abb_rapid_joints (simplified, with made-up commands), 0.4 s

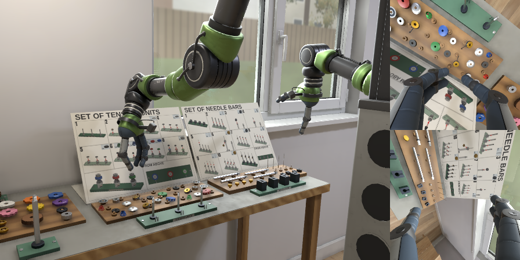R joints 5 -16 124 -5 -104 -5, 456 -266 256, 69 -8 -72, 72 4 69, 126, tips 0 -75 146, 12 74 147, -12 74 147. L joints 6 19 66 -33 -103 -69, 529 315 127, -4 -7 -100, -50 87 -4, 23, tips 0 21 146, 12 -19 147, -12 -19 147. Torso joints 814. Base. Camera -420 669 423, 84 -50 -19, -51 -86 2
T_ROB_R: MoveAbsJ [5.1,-15.6,123.9,-4.8,-104.1,-4.8], v10, fine, tool0;
T_ROB_R: g_MoveTo 126.1;
T_ROB_R: Set_thumb [0.0,-74.9,145.6];
T_ROB_R: Set_index [11.5,73.7,146.7];
T_ROB_R: Set_middle [-11.5,73.7,146.7];
T_ROB_L: MoveAbsJ [5.6,19.0,65.5,-33.4,-103.0,-69.3], v10, fine, tool0;
T_ROB_L: g_MoveTo 22.9;
T_ROB_L: Set_thumb [0.0,20.5,145.5];
T_ROB_L: Set_index [11.5,-19.4,146.5];
T_ROB_L: Set_middle [-11.5,-19.4,146.5];
Set_torso [813.6];
Set_base [0.0,0.0,0.0];

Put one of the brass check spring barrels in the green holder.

T_ROB_R: MoveAbsJ [5.2,-15.6,124.0,-4.8,-104.1,-4.8], v10, fine, tool0;
T_ROB_R: Set_thumb [0.0,-74.8,145.6];
T_ROB_R: Set_index [11.5,73.6,146.8];
T_ROB_R: Set_middle [-11.5,73.6,146.8];
T_ROB_L: MoveAbsJ [6.2,25.0,44.2,-31.4,-90.5,-62.6], v300, fine, tool0;
T_ROB_L: g_MoveTo 23.4;
T_ROB_L: Set_thumb [0.0,20.8,145.6];
T_ROB_L: Set_index [11.5,-19.8,146.6];
T_ROB_L: Set_middle [-11.5,-19.8,146.6];
Set_base [0.2,-0.1,0.0];
